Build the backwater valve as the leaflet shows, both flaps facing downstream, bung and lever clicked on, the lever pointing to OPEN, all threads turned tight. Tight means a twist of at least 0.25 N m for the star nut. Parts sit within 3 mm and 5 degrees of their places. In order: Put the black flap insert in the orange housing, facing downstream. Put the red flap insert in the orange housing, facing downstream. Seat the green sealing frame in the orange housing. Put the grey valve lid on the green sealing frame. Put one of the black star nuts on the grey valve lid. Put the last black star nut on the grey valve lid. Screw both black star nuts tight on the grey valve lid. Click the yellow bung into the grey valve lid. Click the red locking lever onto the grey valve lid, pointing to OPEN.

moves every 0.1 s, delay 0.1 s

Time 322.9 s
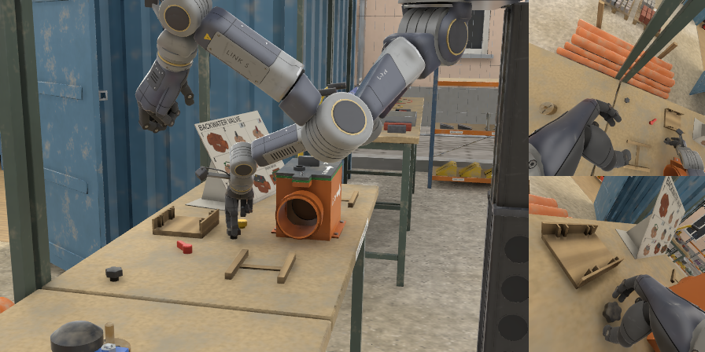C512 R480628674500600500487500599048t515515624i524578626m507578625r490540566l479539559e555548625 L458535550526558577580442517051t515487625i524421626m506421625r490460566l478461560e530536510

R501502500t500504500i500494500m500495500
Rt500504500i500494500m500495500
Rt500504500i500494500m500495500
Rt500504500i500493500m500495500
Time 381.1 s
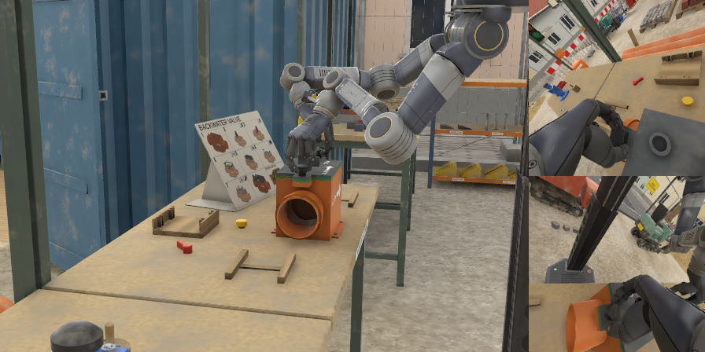C512 R541584730500600500561500421031t515521625i523567626m507568626r490540566l479539560e595537769 L524584668500600500580500561032t516478624i524432626m507430626r490460566l478460559e572557615

R501500500500503500500t500504499i500498499m500496498 L502500500500503500500t500495499i499503499m500504499r500499499
R501500500500521500500t501511498i500496498m500493498r500500498l500500498 L501500499500520500500t500489498i499505498m500507498r500500497l501500498e504499481
R501500500500542500500t501517496i499493497m499491497r500500497 L501500499500541499500i499506498
R502499500500553500500t502517497i499492498m499490497l501500497e543527514 L502499500500551500500r500500497l501499497e516498454
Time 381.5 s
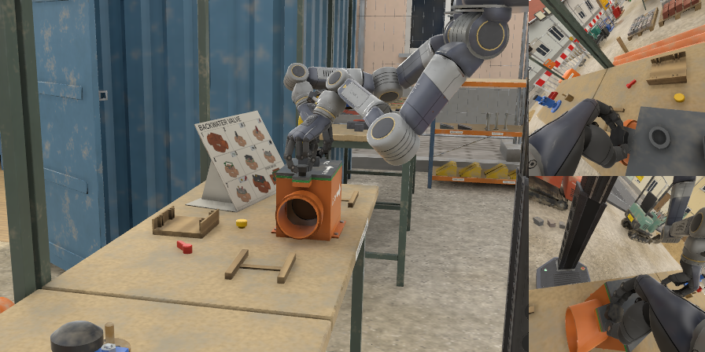C512 R541584730500600500541500409030t515522624i524566625m507568626r490540565l478539559e598539771 L524584668500600500591500542030t516477624i524433625m506431625r490460565l479460558e573557611

R502499500500555500500r500500497 L502499500500553500500t499487497i499505499m500505498r500500497
R501500501500555500500t503515497m500489497r500500497l501501498 L501499499500553500500t499486497i499507499m500506498r500500497l500500498e514487456
R501500501500555500500l501501498 L501499499501552500500t499485496i499507498r500500497l500500498
R502500502500553500500i498491497r500500497l500500498 L500499499501551500500m500507498r500500497l500500498
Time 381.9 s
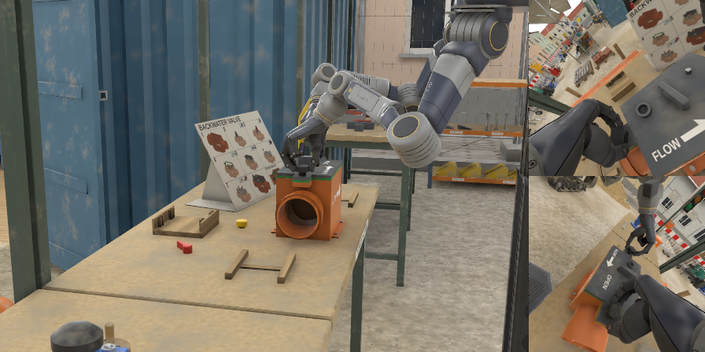C512 R541584730500600500461500408029t514524624i524566626m506569626r490540561l479540556e617552774 L525584668501600499593499463029t516476624i524433625m506431625r490460561l479460556e580554591

R502500502500551500500m499488496l500500498 L500500499500549500500l500499498e491470473
R502500502501549500500r500501497l500500498 L500500499500547500500r500499497l500499498
R502500503501548500500 L499499499501546500500
R503499503500549499500t503513497r500501498l500501498 L498499499501547500500t498486497l500499498
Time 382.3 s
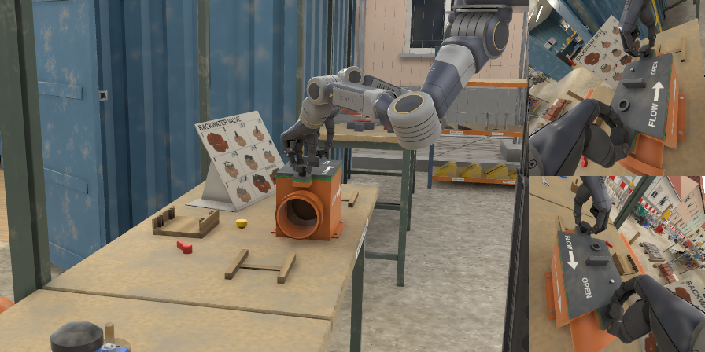C512 R541584729500600500405499469029t515525624i524567626m506570626r490541558l478540553e632566761 L525585668501600499536499407029t517476624i524433625m506431625r490459558l478459553e575540580

R503499503500551499500e495511477 L498499500501548501500
R503500503501553499500 L498499500501550501500r499499499
R504500502501554499500t500512497i498488497r500501499l500501499 L498499500500552500500
R504500502501555499500t499507498i499492498m500492497e462493489 L498499501500553500500t498492498i499505499m500504499r500499500
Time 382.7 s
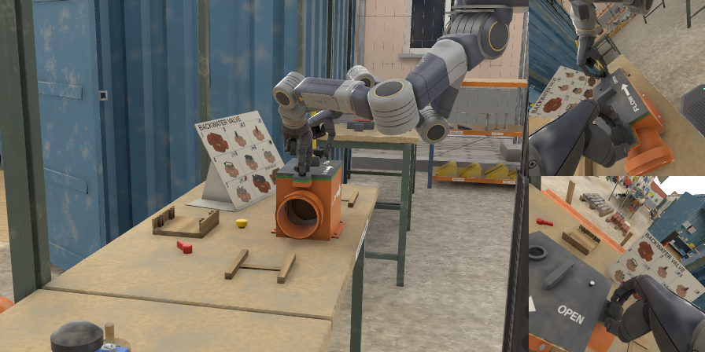C512 R541584729500600499407500536029t518526624i524569626m506570626r490541557l478541552e629569754 L525585668500600500471500404029t517476624i524433625m507431625r490459557l478458551e567536585

R504500502500555499500t499501500i500498500m500499500r500500501l500499500e456488488 L499499502501553500500t499499500i500501500m500501500r501500500
R505499502500547500500t499499500i500501500m500501500r500499501l500499501e462489486 L499498502501544500500t500502500i500499500m500499500
R505499501501526499500t500498500i499503500m499503500 L499498502500523500500t499503500i500498500m500498500r500501500
Rt499497500i499504500m500504500 L501498502t499504500i500498500m500497500
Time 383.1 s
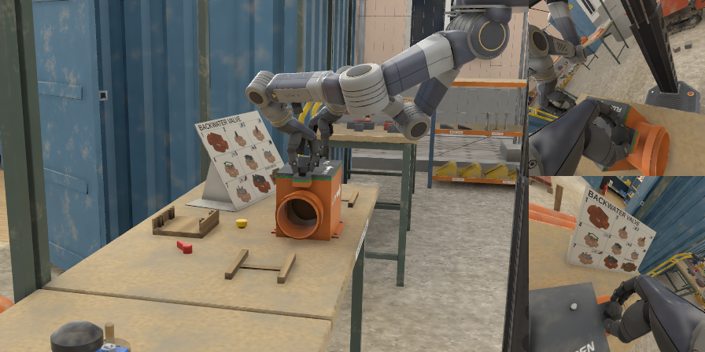C512 R541584730499600500454500589032t518523624i525570626m506571626r490541557l478541552e613565748 L524584668500600500416501445033t519477624i524430626m507430626r491459557l478458551e555528602

Rt499494500i499506500m500506500r500500501l501500501 Lt499506500i499495500m500494500r500501502l500501501
R502499500500491500500t498493500i500507499m500506499r500500504l500500503 L502499500500492501500t498505500i499494500m500494500l500500503
R501500500500470500500t498495500i500505499m500503499r500499504 L501500500500472500500t498503500r500500505l500501504e512509477
R501500500500453500500i500502499r500498503l500499503 L501500500500455500500t498501500r499500504
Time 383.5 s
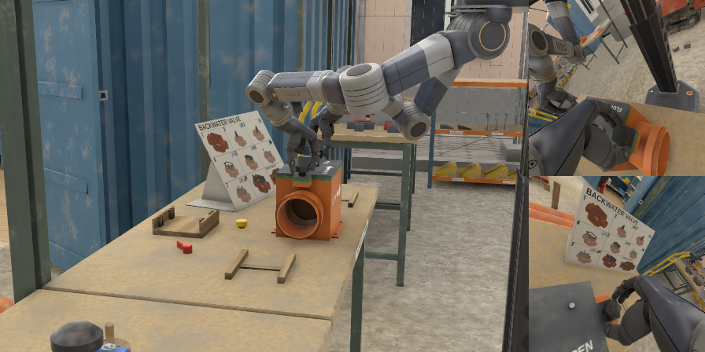C512 R541584730500600500446500584045t516517624i524577625m506577626r490540560l478541554e613565748 L524584668500600500422500438044t517483624i524424626m507424625r491460558l478459553e554528603

R502499500500447500500i500499500r500500505l501500502 L502499500500448500500l501503504e529518460
R502499500500446501500r500501504e535505513 L502499500500448500500r500500502l501502503
R501499500499447501500r500501503l500500502 L502499500500449500500r500500502l501501503
R500499500499448501500 L501499501500450500500r500500502e531521481
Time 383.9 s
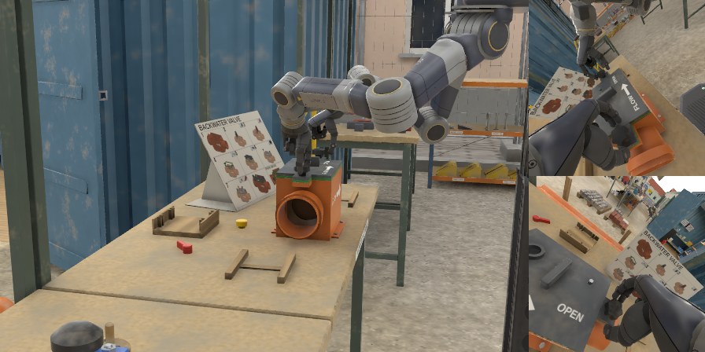C512 R542584730501600500402501519047t515516624i524577625m506578625r490540565l478541556e629569754 L525585668500600499488499401046t515484624i523423626m507423625r490460563l479461558e566535586

R500500501500450501500r500500501 L500500501500452500500r500500502l500500502
R501500501500452500500l501499502 L501500501500454500500r500500502e521521498
R501500501499452500500 L501499500500454500500r500500502
R501499501499451500500 L501499500500452500500
